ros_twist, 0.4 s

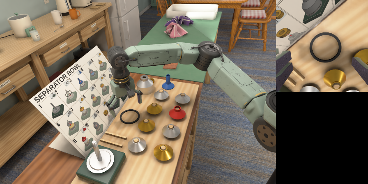R 769 -12 74, 0 0 -100, -60 -80 0, 120. Base. Camera 418 532 648, 37 -70 -61, -91 -40 -9

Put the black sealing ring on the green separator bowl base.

twist: {linear: {x: -0.004, y: -0.025, z: -0.066}, angular: {x: 0.00, y: 0.00, z: 0.00}}
gripper: {position: 0.106}
cmd_vel: {linear: {x: 0.000, y: 0.000}, angular: {z: 0.000}}
